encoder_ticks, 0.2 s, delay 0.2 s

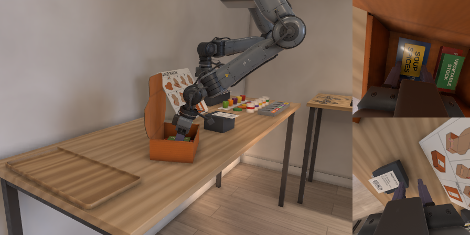R joints -36 17 -18 126 -29 -86 -5, 177 -159 178, 0 -1 -100, 85 -53 0, 34. L joints -41 2 1 100 0 -43 8, 194 270 33, 28 3 -96, 12 -99 0, 49. Torso joints 730. Base. Camera -79 1260 402, 26 -93 -24, -96 -28 2
1640,2236,1843,3477,1720,1067,1993,34,1585,2075,2055,3183,2048,1557,2140,49,730,0,0,2048

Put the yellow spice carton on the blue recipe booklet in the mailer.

1640,2235,1844,3477,1720,1067,1993,34,1591,2075,2053,3173,2051,1559,2139,66,730,0,0,2048
